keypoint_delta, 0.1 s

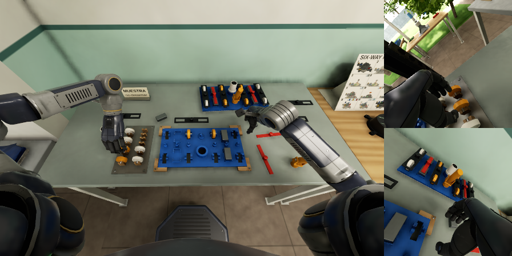R 254 521 381, 0 100 1, 15 -1 99, 55, tips 15 12 124, 22 82 126, 4 81 125, -12 82 122, -28 84 110. L -301 518 285, 0 100 -1, 4 1 100, 40, tips 15 -19 124, 21 -74 126, 3 -74 126, -13 -75 121, -27 -77 109. Base. Head 0 55. Camera 1447, 0 82 57, 100 0 0

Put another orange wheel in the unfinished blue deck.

R516501520477499503523499497t500500500i500500499m500500500r500500500l500500500 L500500500500500495501500504t500500500i500500500m500500500r500500500l500500500 B500500500 E500500
